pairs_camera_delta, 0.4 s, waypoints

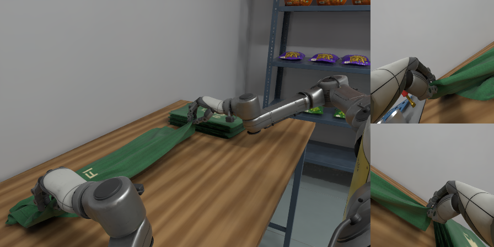R 31 -13 1119, -54 61 58, -66 -73 15, 1, tips 18 45 133, 25 61 135, 7 63 135, -11 57 131. L -288 175 627, -54 60 59, 66 74 -15, 1, tips 18 -45 133, 25 -62 135, 6 -62 135, -11 -57 132. Base. Camera 475, 0 -93 -36

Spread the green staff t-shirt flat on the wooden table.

R: position x=+22 y=+25 z=-5 rotation rx=+0.6 ry=-0.1 rz=+0.5 grip=-1 thumb thumb_x=+1 thumb_y=+12 thumb_z=-5 index index_x=-2 index_y=-9 index_z=-3 middle middle_x=+0 middle_y=-5 middle_z=-2 ring ring_x=+0 ring_y=+1 ring_z=+0 | L: position x=+22 y=+26 z=-5 rotation rx=+0.3 ry=-0.1 rz=+0.2 grip=-1 thumb thumb_x=+1 thumb_y=-13 thumb_z=-5 index index_x=-2 index_y=+10 index_z=-3 middle middle_x=+1 middle_y=+4 middle_z=-2 ring ring_x=+0 ring_y=-1 ring_z=+0 | base forward=+0 left=+0 turn_left=+0.0
